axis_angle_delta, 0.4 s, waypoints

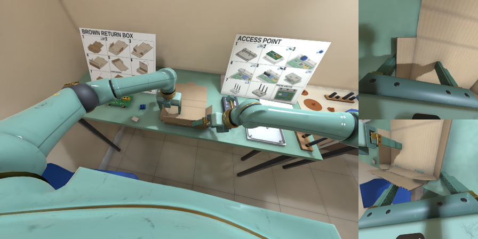R 429 -46 880, 17 58 -80, 37 -79 -49, 107. L 512 135 834, 0 -2 -100, 0 -100 2, 88. Base. Camera 136 14 1351, 53 10 -84, 19 -98 0

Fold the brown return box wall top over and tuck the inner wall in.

right position: 1.5 0.9 0.1; rotation: 0.83 0.55 -0.09 9.8; gripper: 7.8
left position: -0.1 -1.2 -1.0; rotation: 0.93 0.25 0.28 1.9; gripper: 6.2
base: 0.0 0.0 0.0
